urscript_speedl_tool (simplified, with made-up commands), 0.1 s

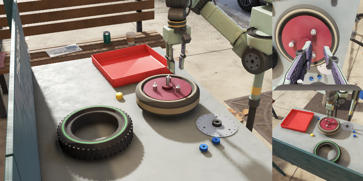R 128 505 1072, 1 100 0, 94 0 33, 28. Camera 1547, -2 49 87, 100 4 0

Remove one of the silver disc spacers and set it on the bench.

speedl(in_tool([0.070, -0.046, 0.092, 0.03, 0.01, 0.85]), a=5)
rq_move(195)
